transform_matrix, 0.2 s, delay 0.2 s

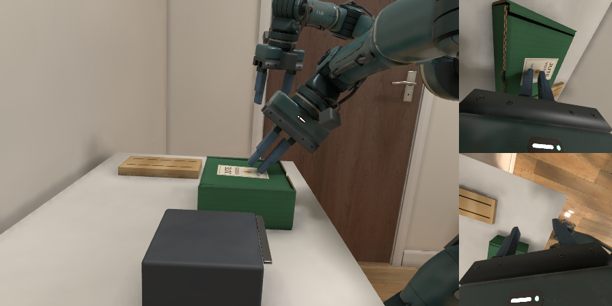R 467 -245 180, 10 -15 -98, -85 -53 0, 66. L 507 -3 84, 59 0 -81, 81 1 59, 11. Base. Camera 556 578 243, 1 -97 -24, -100 -2 5
right matrix: 0.523 -0.847 0.097 0.467 -0.834 -0.532 -0.149 -0.245 0.177 -0.003 -0.984 0.180; gripper: 0.066
left matrix: -0.011 0.807 0.591 0.507 1.000 0.013 0.002 -0.003 -0.006 0.591 -0.807 0.084; gripper: 0.011
base: 0.000 0.000 0.000

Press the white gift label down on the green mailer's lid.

right matrix: 0.523 -0.847 0.096 0.468 -0.834 -0.532 -0.148 -0.245 0.177 -0.002 -0.984 0.180
left matrix: 0.036 0.811 0.584 0.498 0.999 -0.026 -0.025 0.013 -0.004 0.585 -0.811 0.120; gripper: 0.049
